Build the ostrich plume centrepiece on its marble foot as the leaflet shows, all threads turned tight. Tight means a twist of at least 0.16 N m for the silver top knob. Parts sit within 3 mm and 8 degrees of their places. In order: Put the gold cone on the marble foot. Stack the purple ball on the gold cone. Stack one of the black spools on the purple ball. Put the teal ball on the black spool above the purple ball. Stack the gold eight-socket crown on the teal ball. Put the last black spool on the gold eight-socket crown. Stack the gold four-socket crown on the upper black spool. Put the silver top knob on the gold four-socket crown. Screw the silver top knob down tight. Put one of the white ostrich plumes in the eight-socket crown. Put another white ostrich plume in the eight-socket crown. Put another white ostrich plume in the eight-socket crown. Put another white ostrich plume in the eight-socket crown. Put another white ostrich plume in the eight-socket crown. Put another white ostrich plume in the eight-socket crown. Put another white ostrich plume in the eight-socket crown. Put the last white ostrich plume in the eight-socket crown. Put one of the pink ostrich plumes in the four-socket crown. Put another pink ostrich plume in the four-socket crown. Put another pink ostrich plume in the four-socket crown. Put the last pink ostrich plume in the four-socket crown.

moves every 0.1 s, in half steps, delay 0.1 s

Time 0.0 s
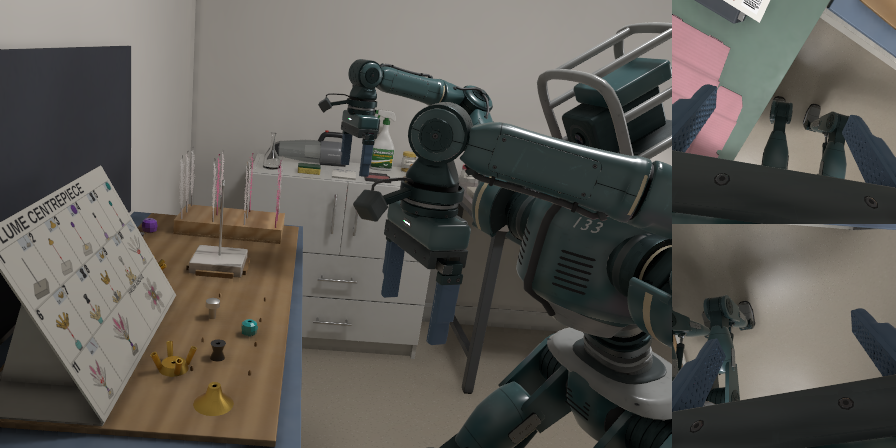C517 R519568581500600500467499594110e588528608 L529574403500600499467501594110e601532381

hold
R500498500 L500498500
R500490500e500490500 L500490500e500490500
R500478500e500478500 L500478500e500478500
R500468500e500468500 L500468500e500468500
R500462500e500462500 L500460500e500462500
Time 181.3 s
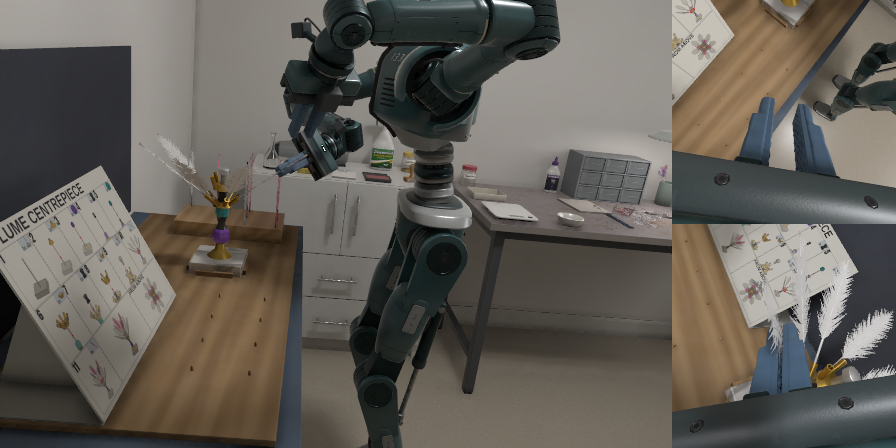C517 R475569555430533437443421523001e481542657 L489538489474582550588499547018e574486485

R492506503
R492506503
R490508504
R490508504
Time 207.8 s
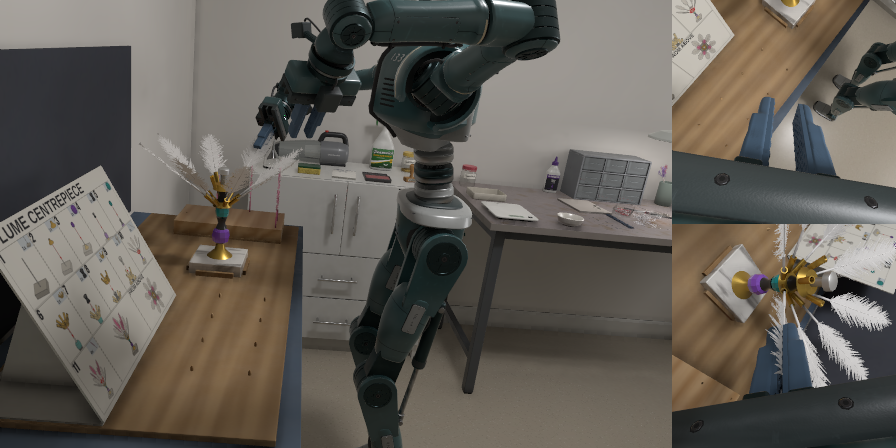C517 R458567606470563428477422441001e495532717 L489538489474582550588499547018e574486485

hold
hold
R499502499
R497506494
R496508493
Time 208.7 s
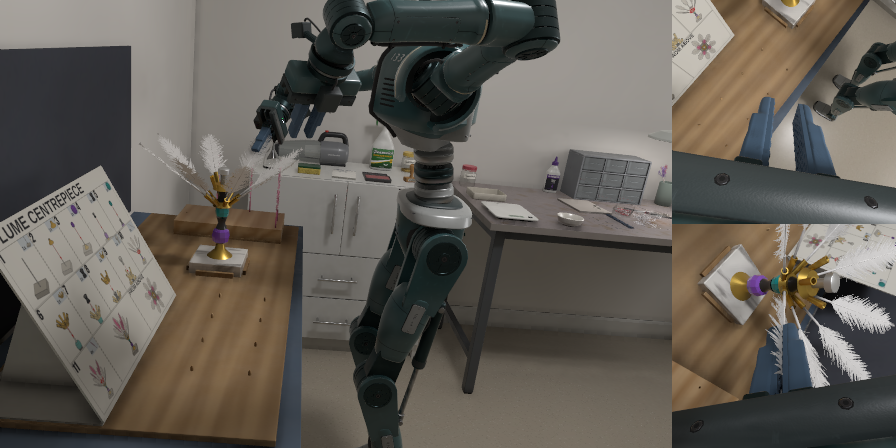C517 R457570604470563428477422442001e493533715 L489538489474583550588499547018e574486485

R497508492
R497508492
R497508492
R497506492
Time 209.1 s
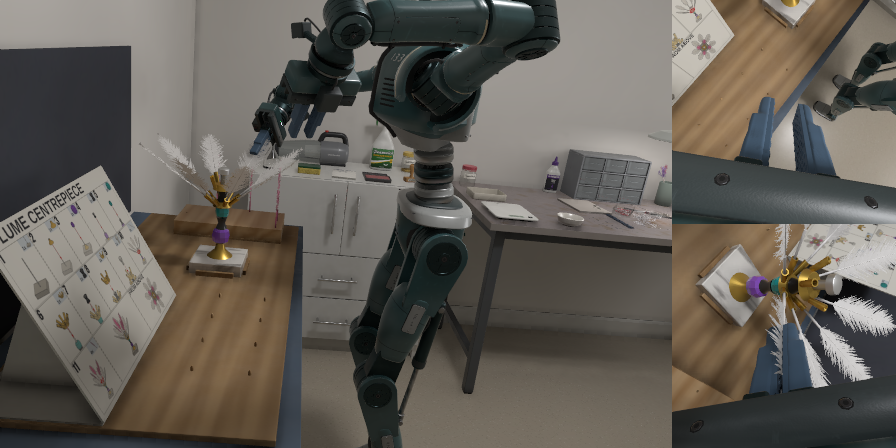C517 R456571602470563428477422441001e493534714 L489538489474583550588499547018e574486485

R497506492
R499506493
R497506494
hold
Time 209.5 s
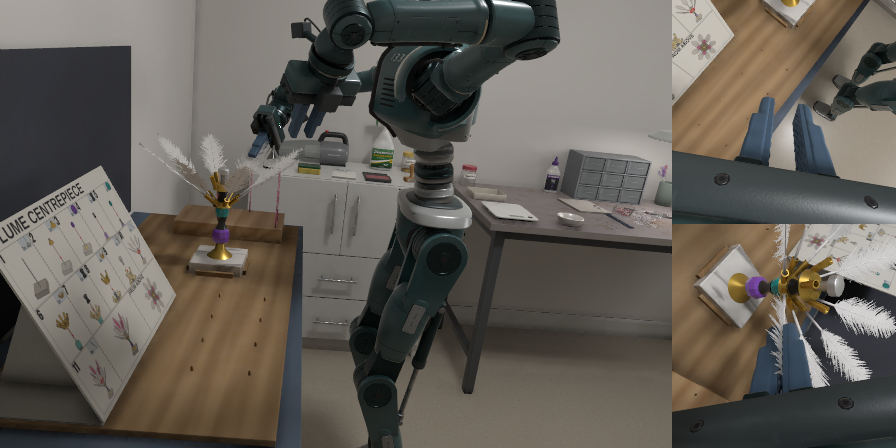C517 R455572601470563428477423441001e492535712 L489538489474583550588499547018e574486485

hold
hold
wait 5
R500500500500500500517
hold
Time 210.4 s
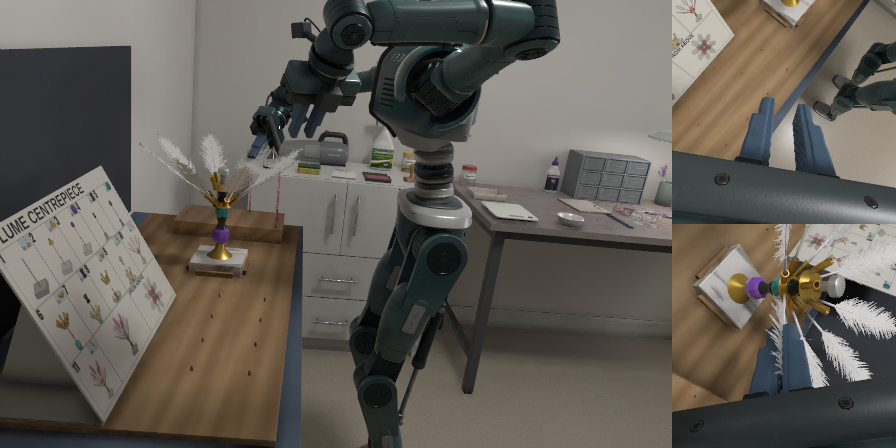C517 R455573600470563428477422441001e492535712 L489538489474582550588499547018e574486485

hold
hold
hold
hold
R487500504
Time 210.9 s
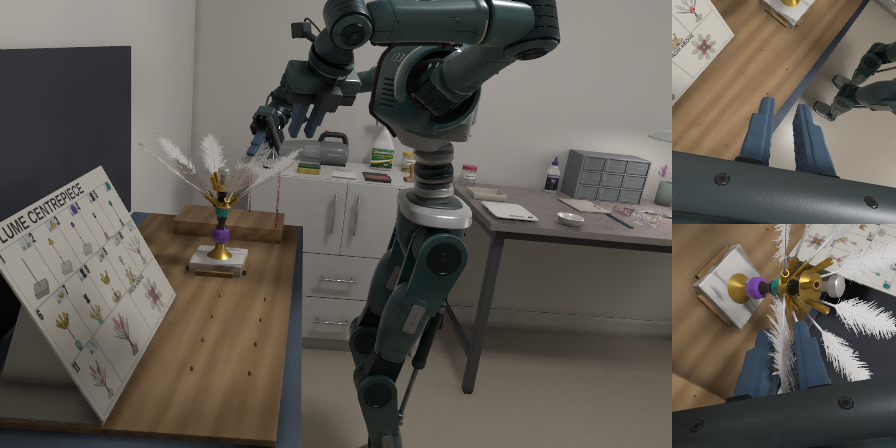C517 R455573600470563428477422441018e492535712 L489538489474582550588499547018e574486485

R473500513501502496514
R459502527509512483500
R453502541516524468500
R464498555520532458500
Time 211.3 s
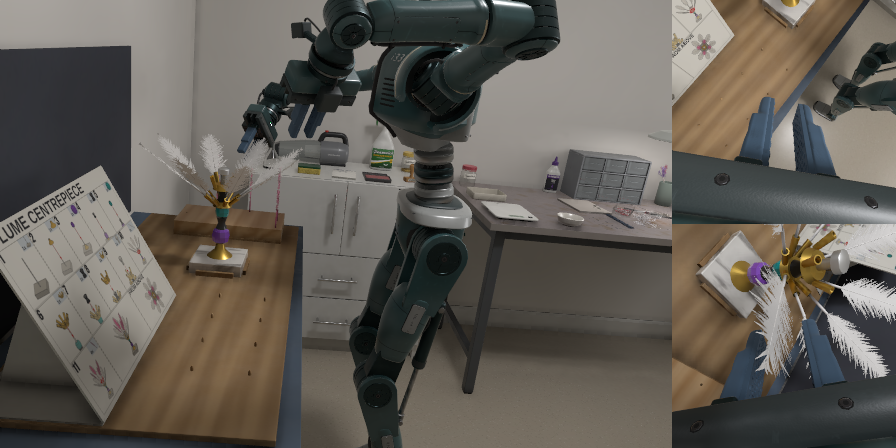C517 R447573606473571435462430440032e490531711 L489538489474583550588499547018e574486485

R484498569523538455500
R497498579526542458500
R502498588528544461500
R505498596528546463500
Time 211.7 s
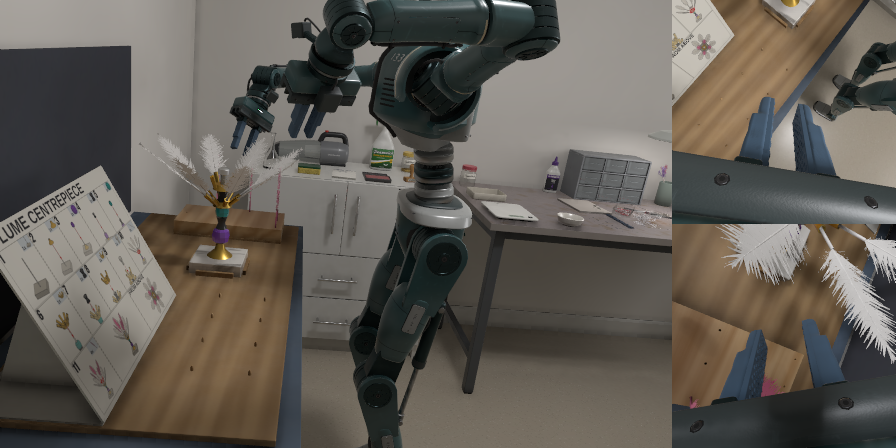C517 R446572623482588456425459448032e490524713 L489538489474582550588499547018e574486485

R507500600530548468500e510464518
R509504603533550470500
R512508600534550472500
R514516591533550476500
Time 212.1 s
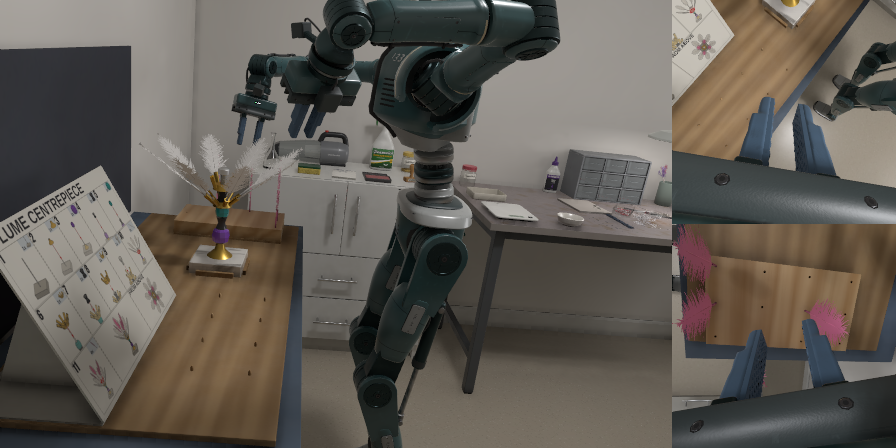C517 R448573645493598483404488475032e493518717 L489538489474582550588499547018e574486485

R514522579533548482500
R511528551523532489500
R506526520511514494500
R503518506
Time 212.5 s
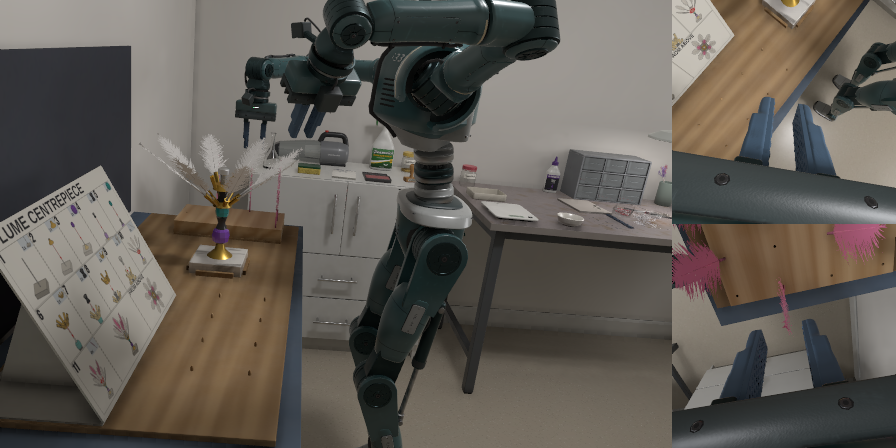C517 R450578656500600500400500499032e493518718 L489538489474582550588499547018e574486485

hold
hold
hold
R500514500
R500532500
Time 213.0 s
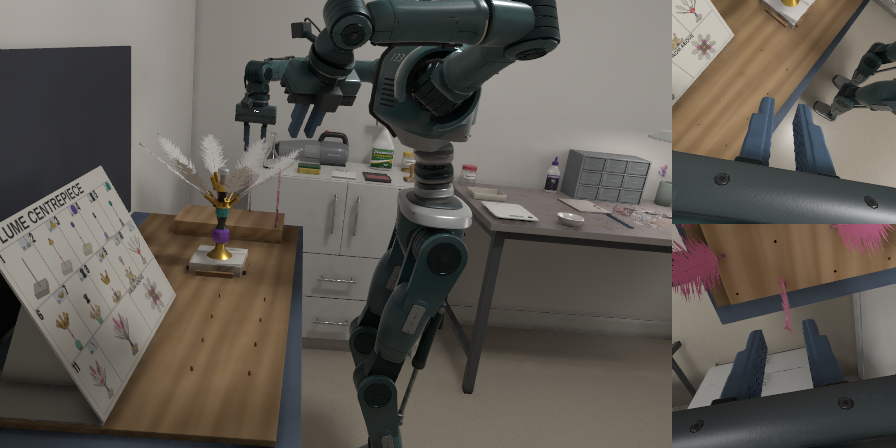C517 R451579656500600501400500499032e493518718 L489538489474582550588499547018e574486485

R500550500e497516494
R499560499e497518494
R500562500
R501556499
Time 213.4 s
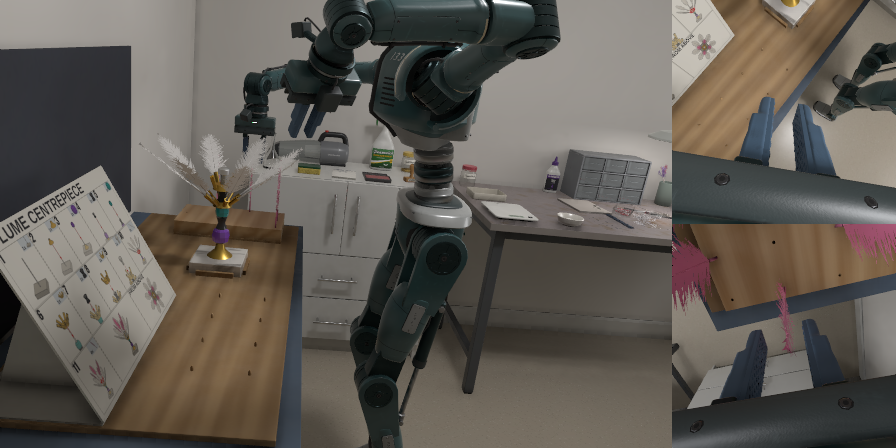C517 R450589656500600501400500499032e492522717 L489538489474583550588499547018e574485485

R500540500
R500526500
R500512500
hold
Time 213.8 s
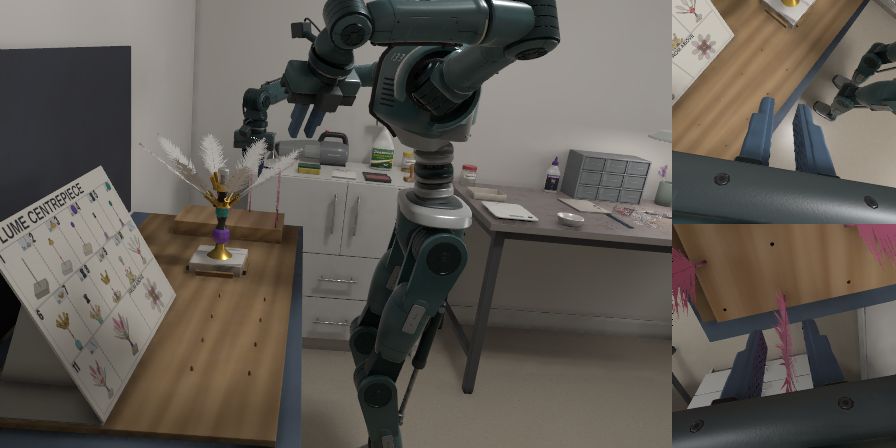C517 R450598656500600501400500498032e492526716 L489538489474582550588499547018e574486485

hold
R500500500500500500468
hold
hold
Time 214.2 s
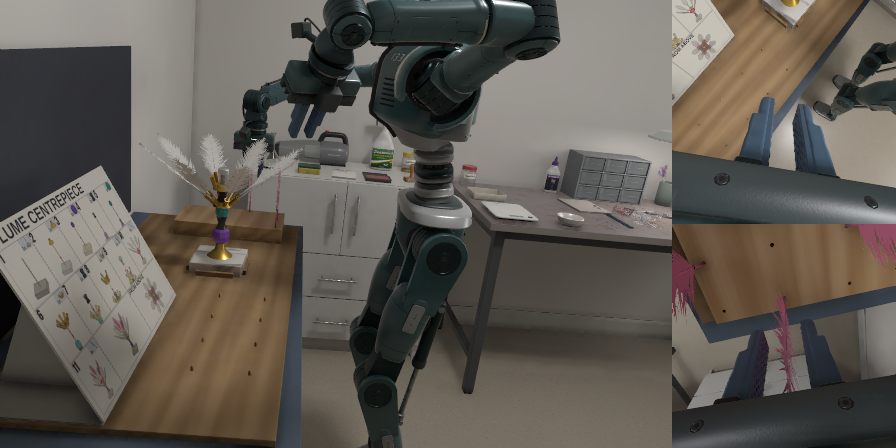C517 R450598656500600501400500498020e492526716 L489538489474582550588499547018e574486485

hold
hold
hold
hold
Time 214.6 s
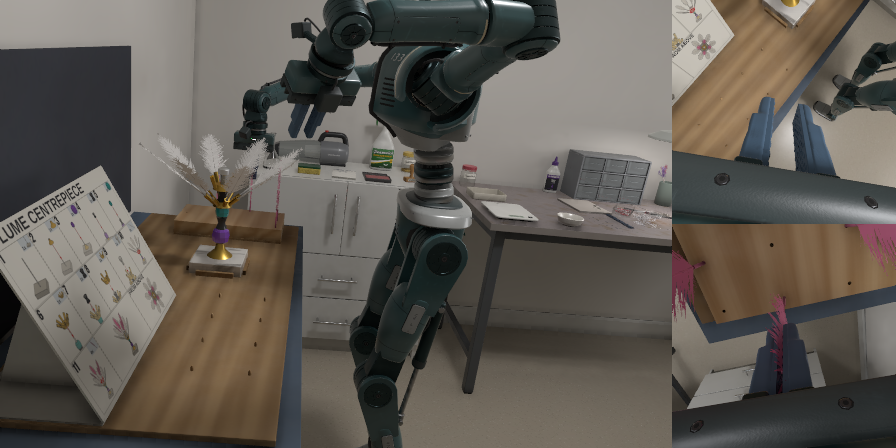C517 R450598656500600501400500498001e492526716 L489538489474582550588499547018e574486485

hold
R500486500
R500470500
R501454499
R503442497
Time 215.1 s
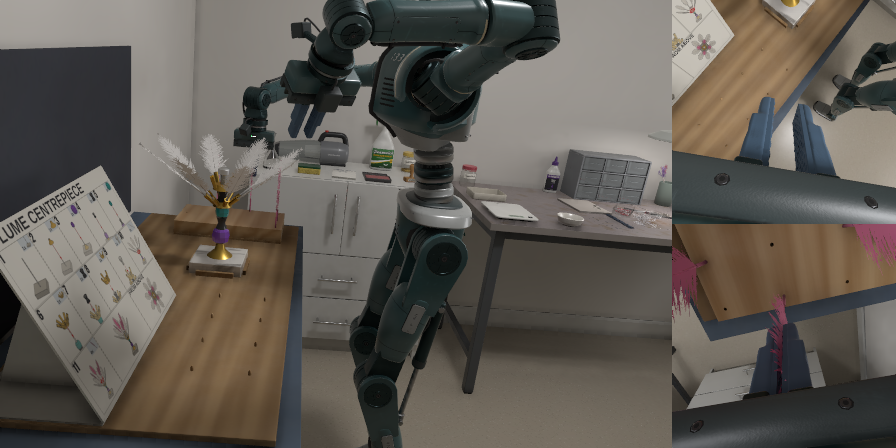C517 R450594656500600501400500498001e493524717 L489538489474582550588499547018e574486485

R500420486
R499404473499496501500e490454490 Le500500500
R495396458497490506500
R490396448494486508500
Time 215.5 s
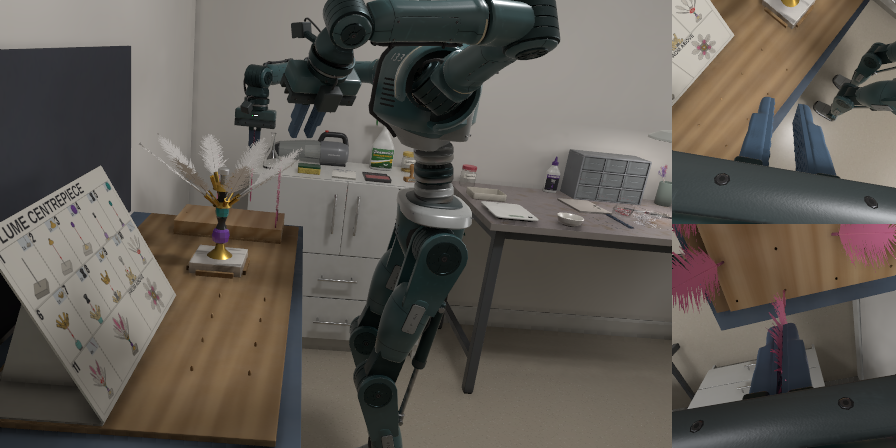C517 R450576652499600500400499496001e491515715 L489538489474583550588499547018e574486485

R489402441493482510500
R490406433493480513500
R493408425491478514500
R499414419491476514500e480456455
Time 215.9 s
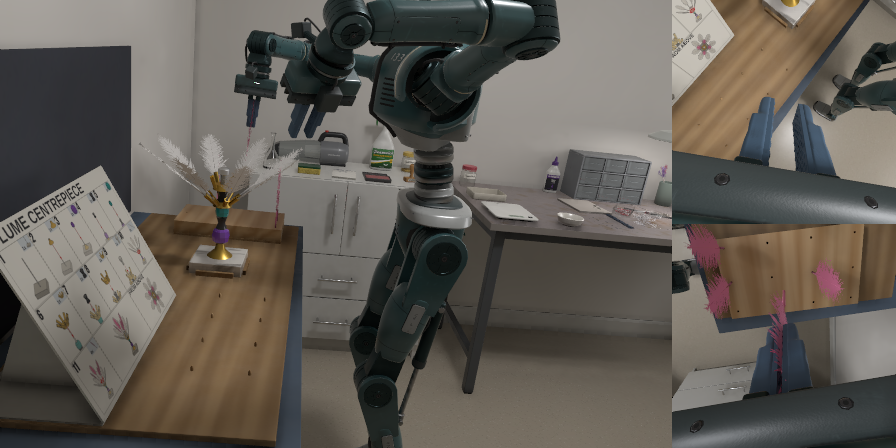C517 R448554638491599494402490483001e486507707 L489538489474583550588499547018e574486485

R505424414493474516500e480458449
R510432405491470517500e482462445
R517446398490468518500
R526464393491466520500
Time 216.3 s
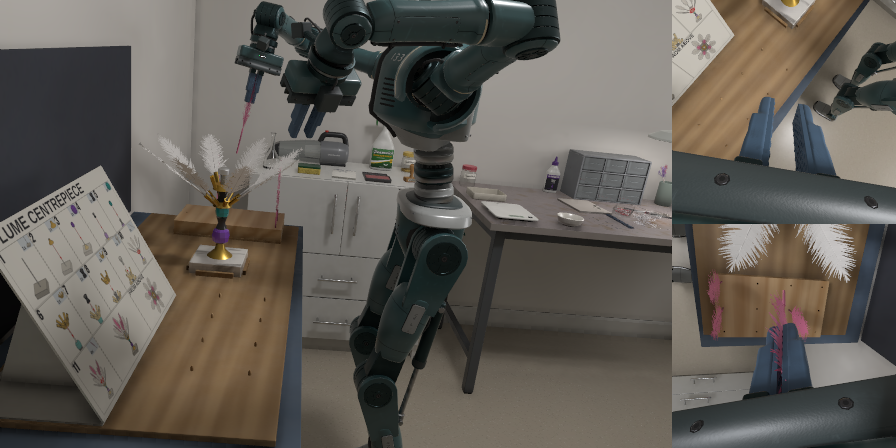C517 R450538619481597485410477464001e482499695 L489538489474583550588499547018e574486485

R536488391493464521500
R540512396494462520500
R537536412494466517500
R530550434497474514500
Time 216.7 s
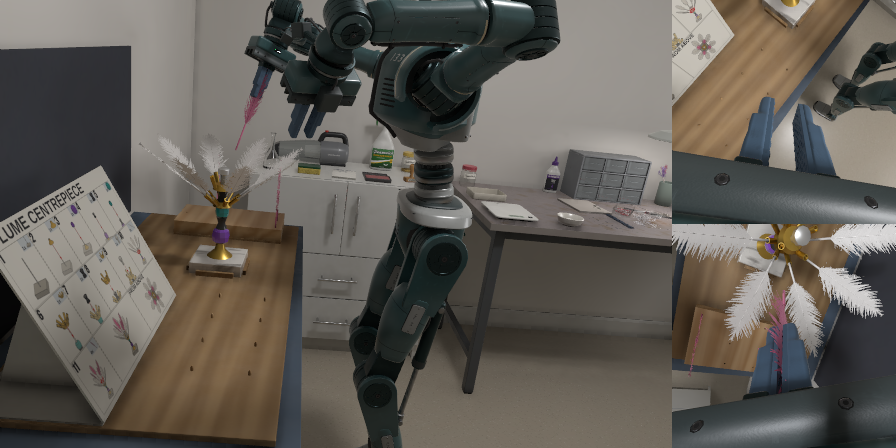C517 R457537595472593474428462442001e478500682 L489538489474583550588499547018e574486485

R516544459497486508500
R503530480499494504500e497506489
R499516493e499502496
Re500500500
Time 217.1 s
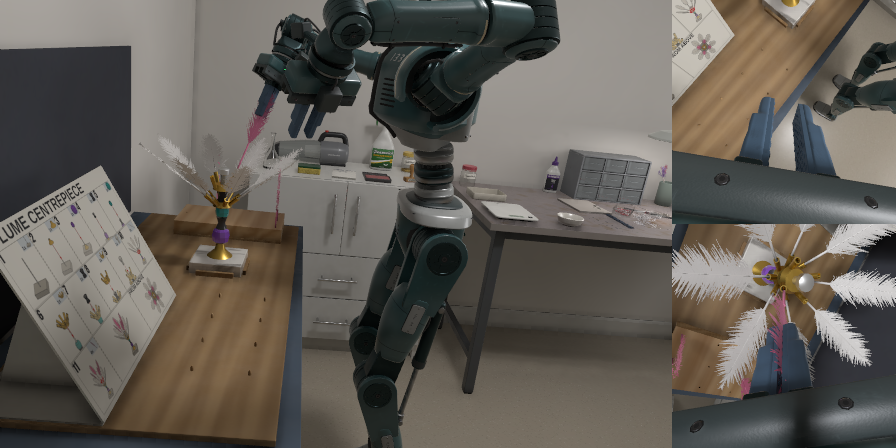C517 R460545588470591470436458436001e477502679 L489538489474583550588499547018e574486485

hold
hold
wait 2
R499498501
hold
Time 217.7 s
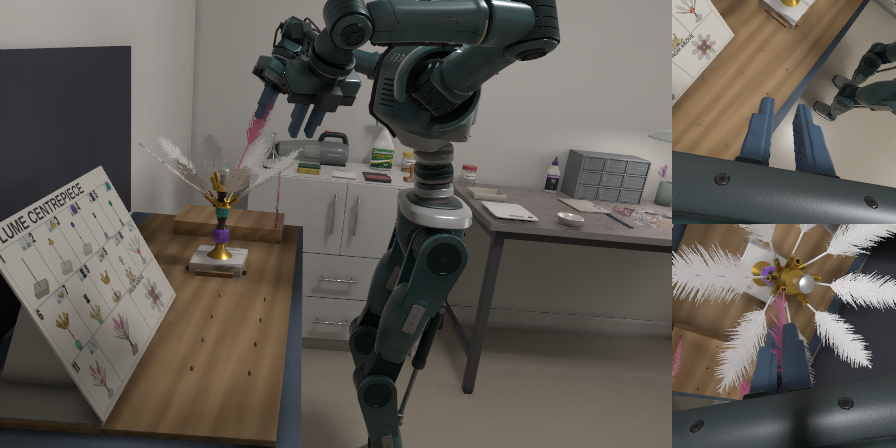C517 R460545587470590470436457436001e477502678 L489538489474582550588499547018e574486485

R497500500
hold
hold
hold
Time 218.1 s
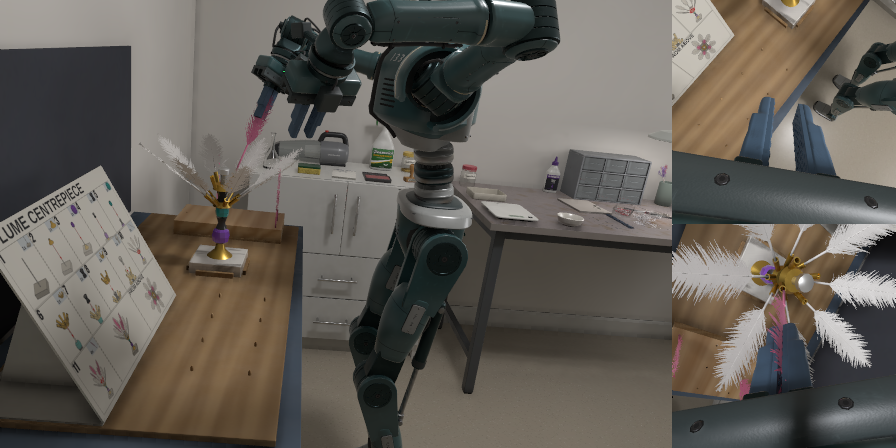C517 R460545588469590470436457436001e477502679 L489538489474582550588499547018e574486485

hold
R499504499
R497508497
R496510499
R497510497500500497500
R497510497
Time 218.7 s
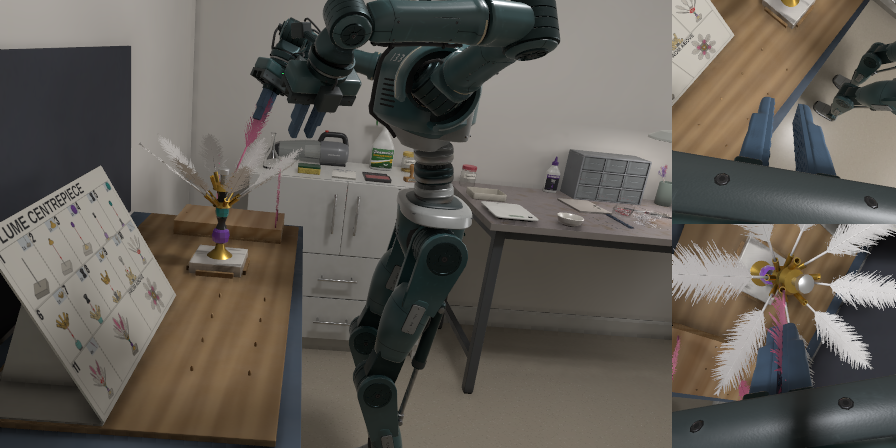C517 R459547587470591470436458436001e477504678 L489538489474582550588499547018e574486485

R497510497500500500500
R497510497
R497510497
R496510499
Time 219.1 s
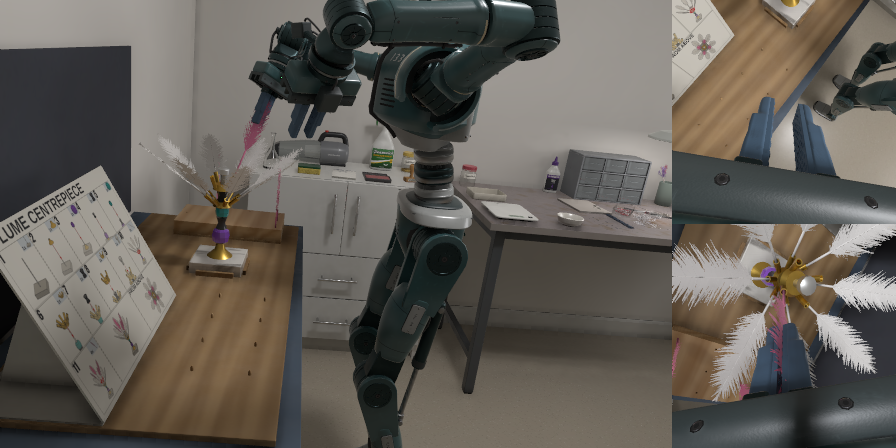C517 R459549586470591470435458436001e477505677 L489538489474582550588499547018e574486485

R496510499
R496510496
R496512496
R496510496
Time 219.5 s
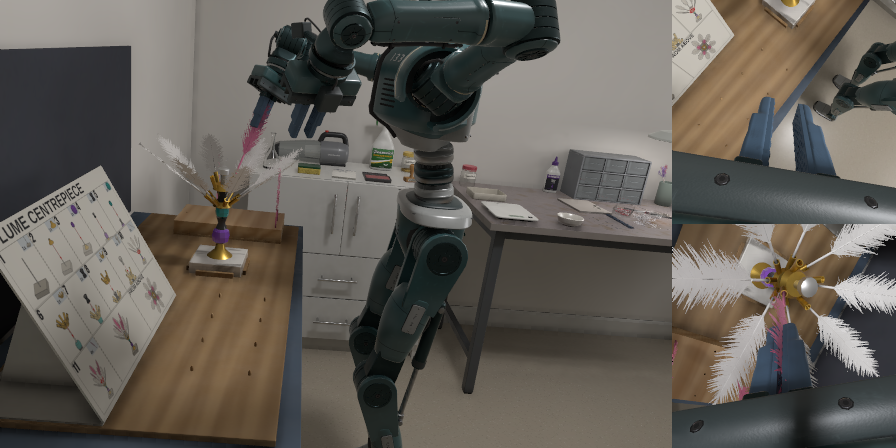C517 R458551586470591470435458436001e477506677 L489538489474582550588499547018e574486485

R497508497
hold
hold
hold
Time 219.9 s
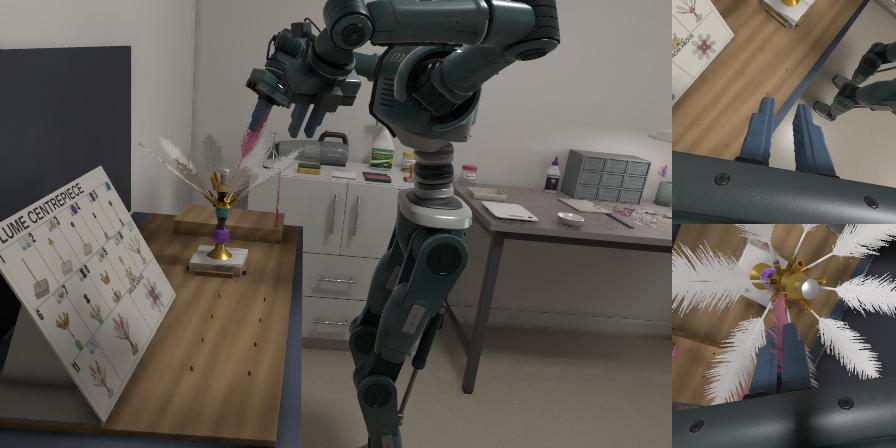C517 R457553585471591470435458436001e476507676 L489538489474582550588499547018e574486485

R500500500500500500517
hold
hold
hold
hold
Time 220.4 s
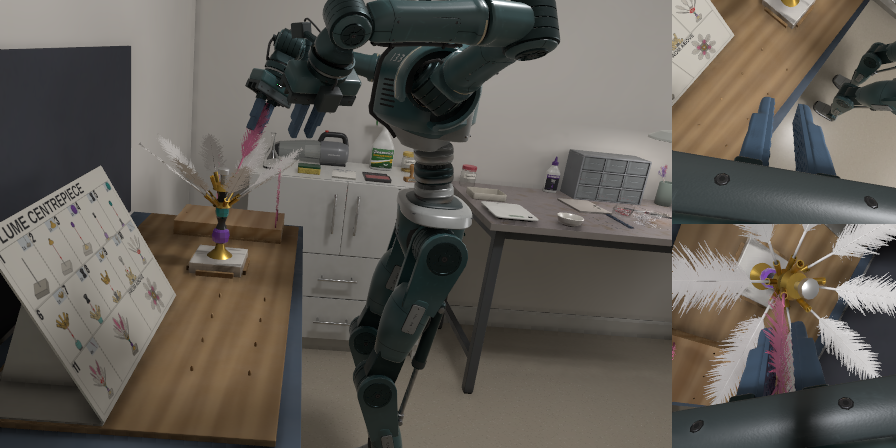C517 R457553585471591470435458436018e476507676 L489538489474582550588499547018e574486485

hold
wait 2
R490500510
R477500523499502499514
R464500546499508493500
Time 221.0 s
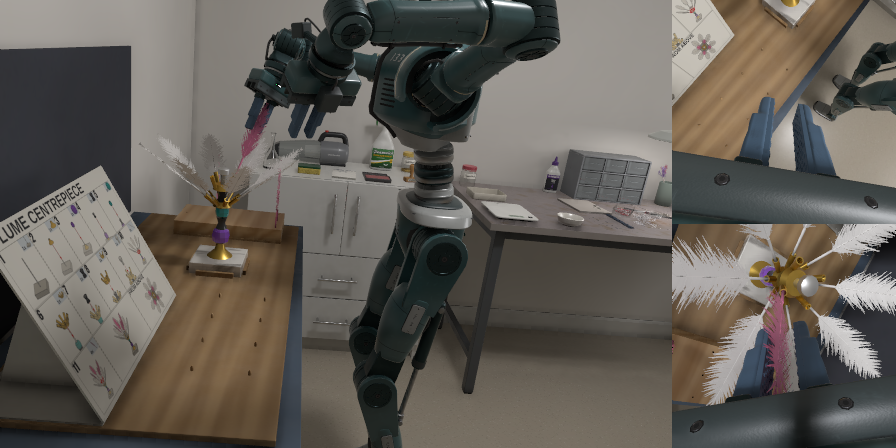C517 R455553588471591470435458437024e477507679 L489538489474582550588499547018e574486485

R456502569497514489500
R453508586497520486500
R457514593496522482500
R460520596496524479500e521512567
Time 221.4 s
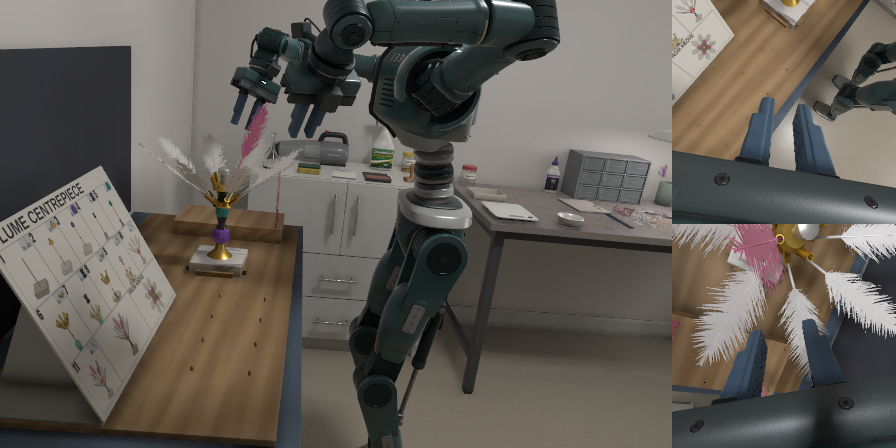C517 R446554605477593471423465447032e479511692 L489538489474582550588499547018e574486485

R461526595496528479500
R461532592497532477500
R464540589499534476500
R463550582500536475500
